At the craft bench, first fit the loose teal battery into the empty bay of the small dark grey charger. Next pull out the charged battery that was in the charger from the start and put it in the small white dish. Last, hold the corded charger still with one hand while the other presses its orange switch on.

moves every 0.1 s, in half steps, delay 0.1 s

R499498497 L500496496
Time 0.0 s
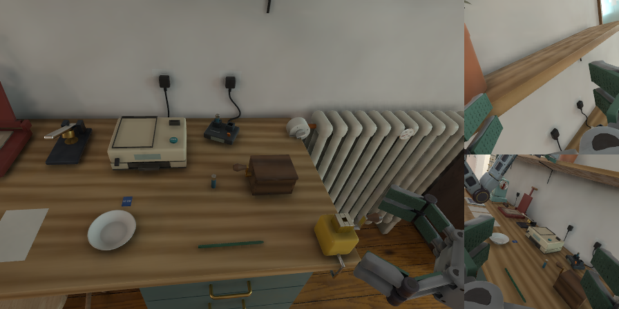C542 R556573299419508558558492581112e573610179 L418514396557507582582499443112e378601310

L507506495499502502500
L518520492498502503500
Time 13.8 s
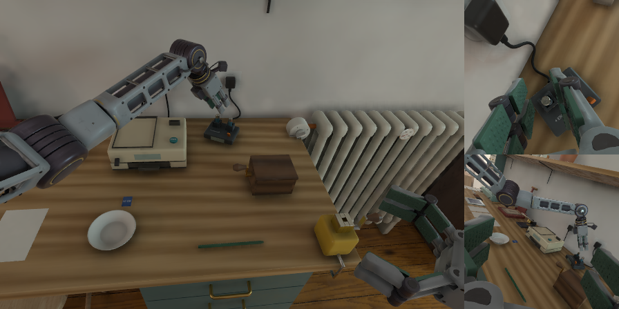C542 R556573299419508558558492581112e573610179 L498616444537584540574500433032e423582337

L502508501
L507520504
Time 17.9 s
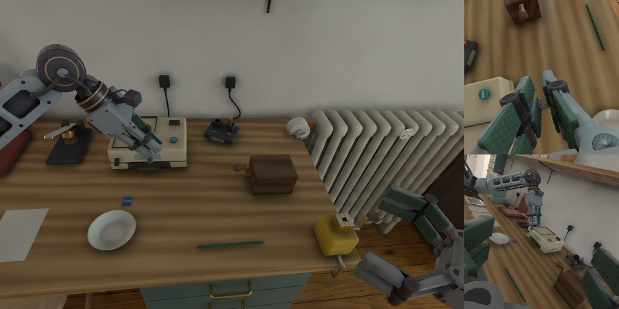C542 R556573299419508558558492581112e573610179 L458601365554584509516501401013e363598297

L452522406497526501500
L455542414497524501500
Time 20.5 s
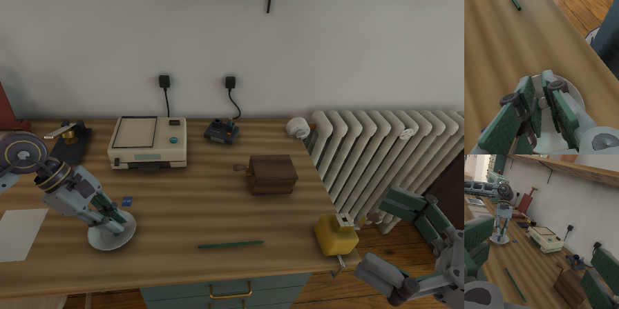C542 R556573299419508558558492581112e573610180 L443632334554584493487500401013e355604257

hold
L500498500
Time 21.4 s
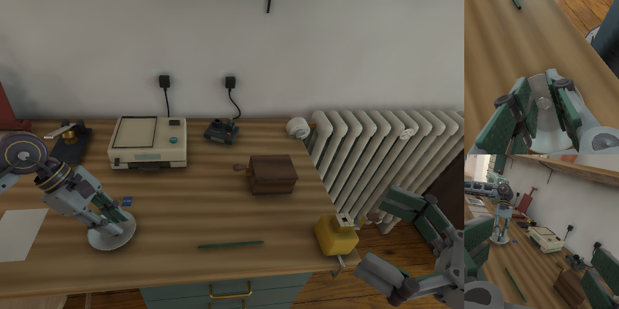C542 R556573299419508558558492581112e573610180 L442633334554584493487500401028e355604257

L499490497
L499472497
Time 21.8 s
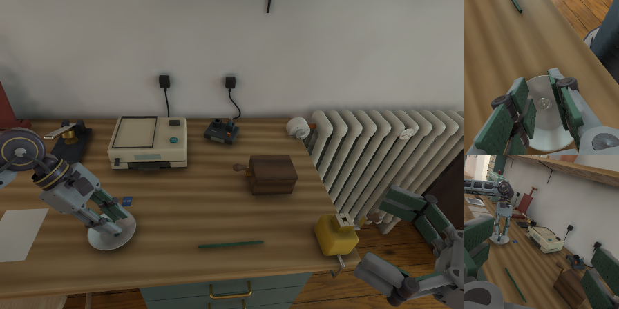C542 R556573299419508558558492581112e573610180 L442629334554584493487501401028e355604258

L503418506499496502500
L514412524498488503500
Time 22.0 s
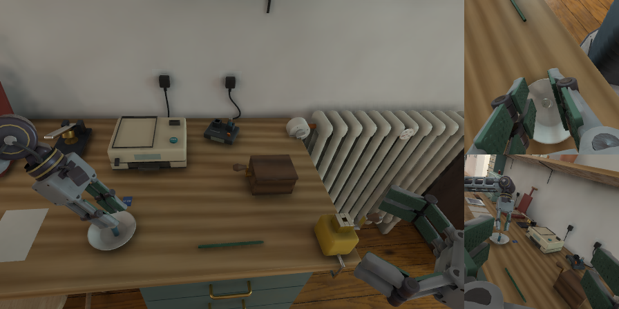C542 R556573299419508558558492581112e573610180 L442621334554584494487501401028e354603260

L526422547496478502512
L538452570496472502500e520494599
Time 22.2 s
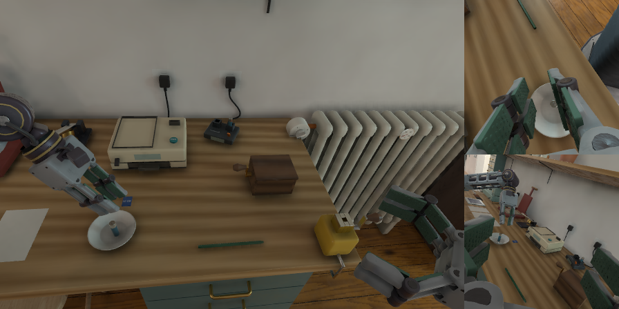C542 R556573299419508558558492581112e573610180 L444612338553585496493500400028e354602267

L547480587498470503500e526490600
L550492593497468505500e527484598
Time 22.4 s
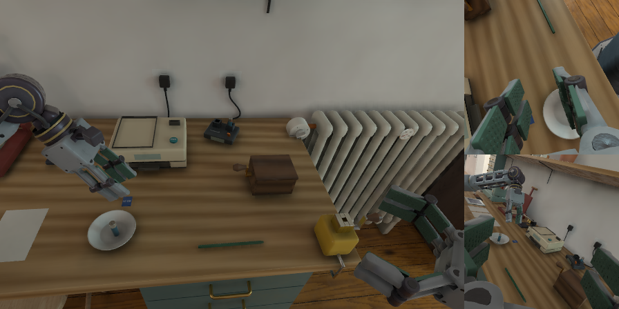C542 R556573299419508558558492581112e573610180 L449608347552585500504498400040e356602277

L549496592497466505500e530480593
L547498591500464504500e533480583
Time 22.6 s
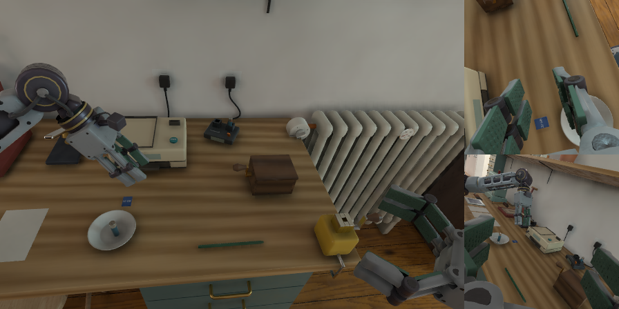C542 R556573300419508558558492581112e573610180 L454608357550587505516496401040e359600288

L545498586500464504500e537482576
L546496581500466504500e529466579
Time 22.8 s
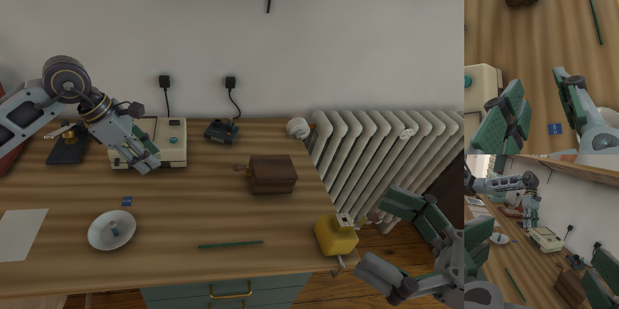C542 R556573300419508558558492581112e573610179 L459608367547588510529496404040e362598298

L543498578500468504500e516442581
L537498572501470503500e515440571
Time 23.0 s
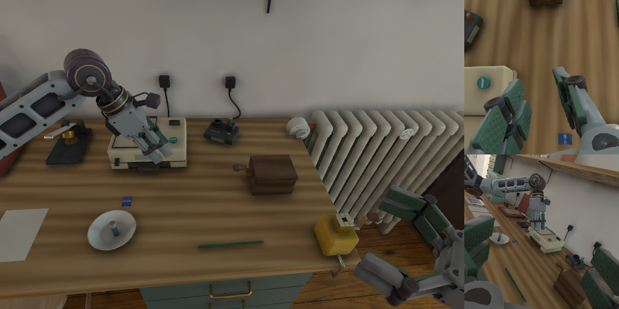C542 R556573299419508558558492581112e573610179 L464608376543589515540496409040e365594306

L533498567499472502500e534468554
L533498563499472502500e554498542
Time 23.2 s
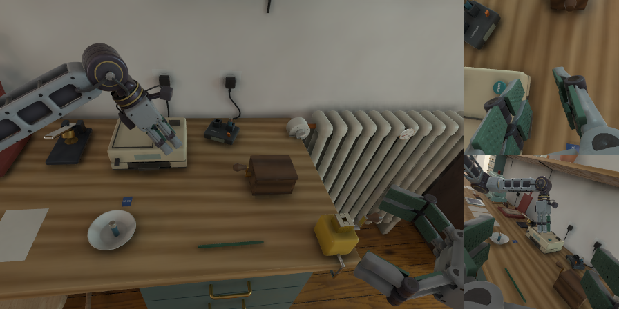C542 R556573300419508558558492581112e573610179 L468608384540590519550496414040e367587314

L537498565501472503500e568510541
L537498567500472504500e577512539
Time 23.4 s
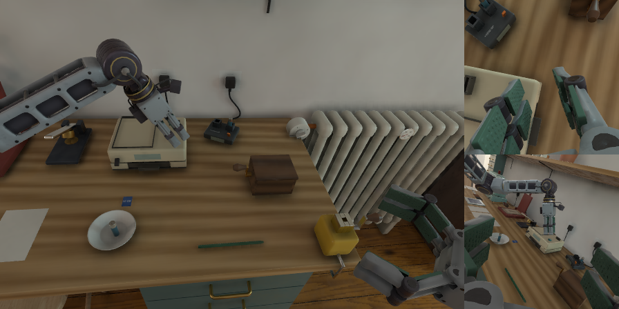C542 R556573299419508558558492581112e573610179 L471608391537590522559496419040e372586319

L541498574500470504500
L545496579500468504500
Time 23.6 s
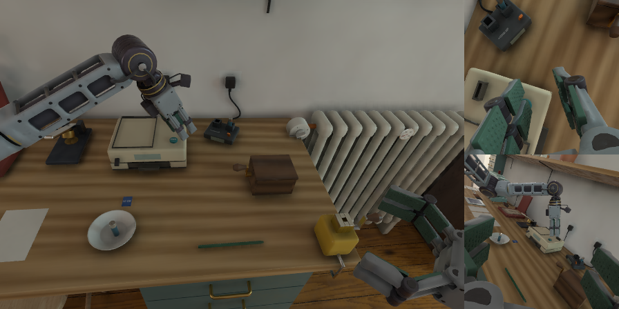C542 R556573299419508558558492581112e573610179 L475608399533591525567496426040e380587324

L548498581498466503500
L550498586500466504500
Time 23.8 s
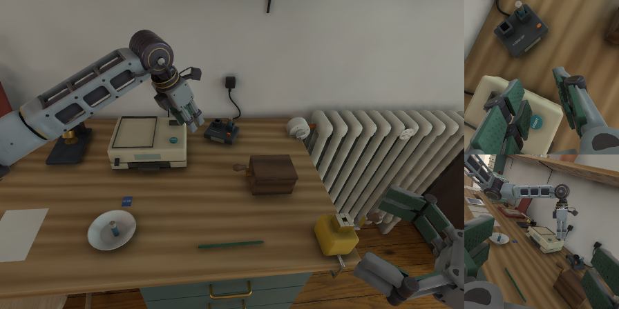C542 R556573299419508558558492581112e573610179 L480608408528592528576497435040e389587328

L548500585500468504500
L546504577500472504500
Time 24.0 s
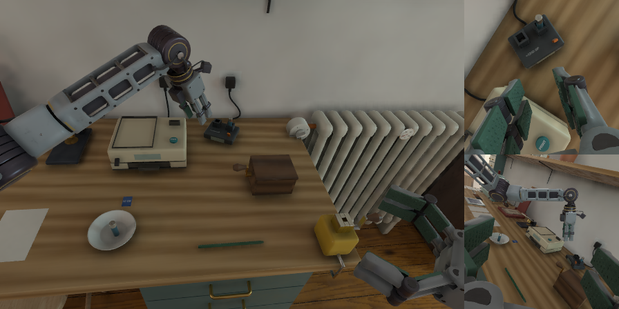C542 R556573299419508558558492581112e573610179 L485608418523593530583497445040e400585333

L541510569501474503500
L536520562501478503500
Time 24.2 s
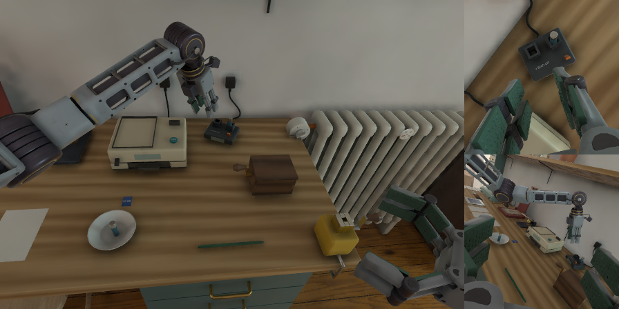C542 R556573299419508558558492581112e573610179 L489609426518594530589498454040e410582336

L533532556501480503500
L530536545502484504500
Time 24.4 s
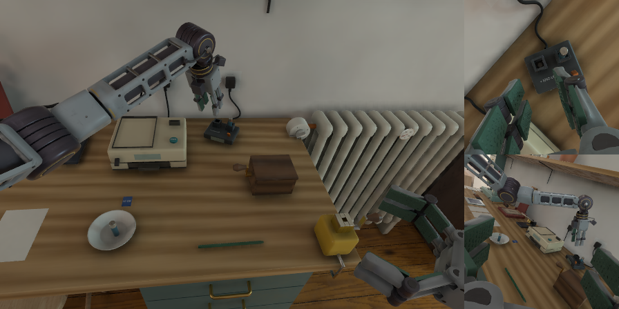C542 R556573299419508558558492581112e573610179 L493611433515594531592498461040e419579338

L522534531502486504500e557470505
L513524517502492501500
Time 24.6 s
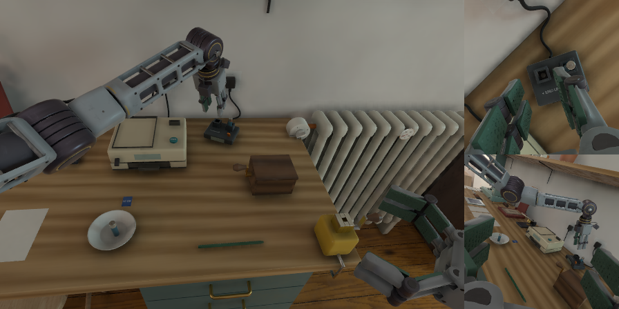C542 R556573299419508558558492581112e573610179 L495616438512594532594500467040e427575339

L504512505
hold
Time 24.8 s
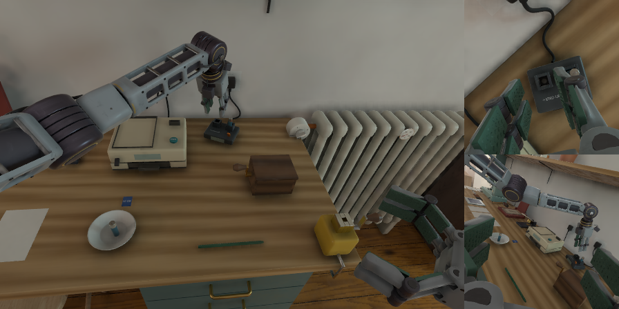C542 R556573299419508558558492581112e573610179 L496618440510594532595500469040e430573340

hold
hold
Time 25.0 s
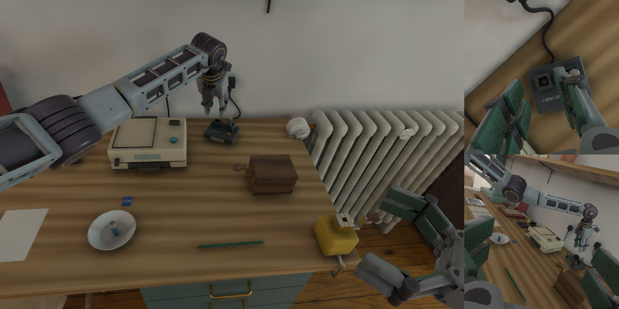C542 R556573299419508558558492581112e573610179 L496618440511594532595500469040e431573340

hold
hold
L501498498
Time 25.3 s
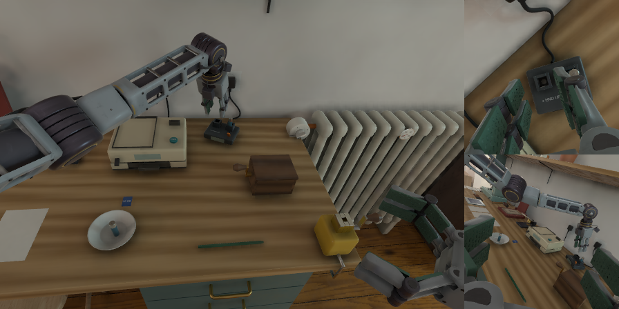C542 R556573299419508558558492581112e573610179 L497618440511594532595500469040e431573340

hold
hold
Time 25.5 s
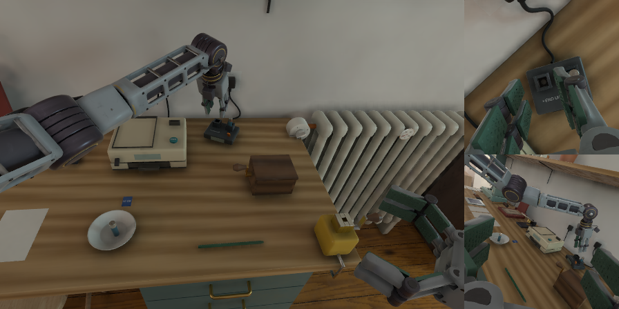C542 R556573299419508558558492581112e573610179 L497619440511594532595500469040e431573340

hold
R499498497
R499504497
R499510497e501512505 L499494497e511502501
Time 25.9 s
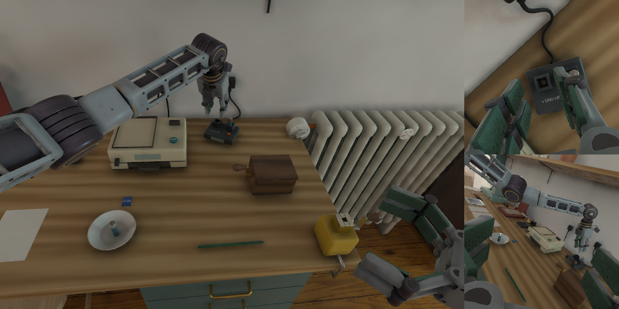C542 R556573299419508558558492581112e573610179 L497619440511594532595500469040e431573340

R499516497e501520505 Le510510503
R499522497e502526508 Le510516503
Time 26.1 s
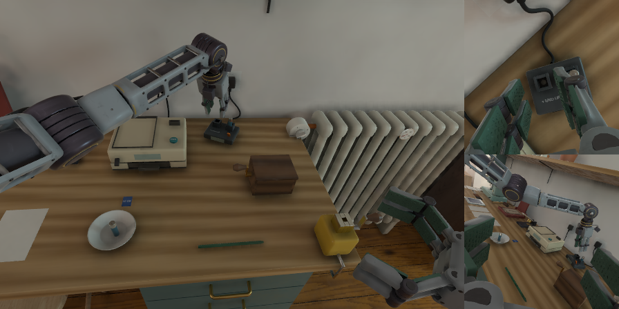C542 R556575299419508558558492581112e572611179 L497618440511594533595500469040e431573340

R499524497e500528507 Le510514503
R499530497e501534505 Le509518505
